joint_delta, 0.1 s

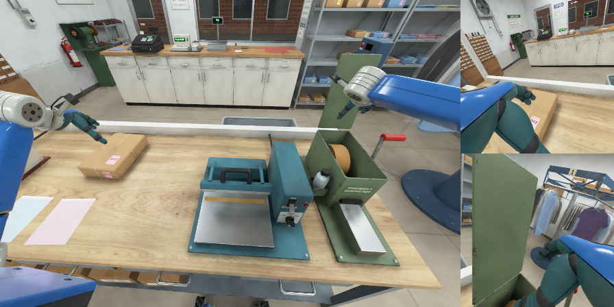R joints 85 70 -81 81 -132 76 -67, 738 -431 337, 44 -5 -90, 31 -93 20, 79, tips 15 0 124, 21 93 125, 4 94 126. L joints 19 57 18 103 46 -87 57, 587 483 315, 34 -33 -88, -71 -70 -1, 96, tips 15 18 120, 21 -111 121, 4 -112 123. Torso joints 708. Base. Head 3 42. Camera 137 5 645, 74 4 -67, 5 -100 0

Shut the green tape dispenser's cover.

R527511500504482459414500t500500500i500501500m500500499 Lt500501500i500500500m500500500 B500500500
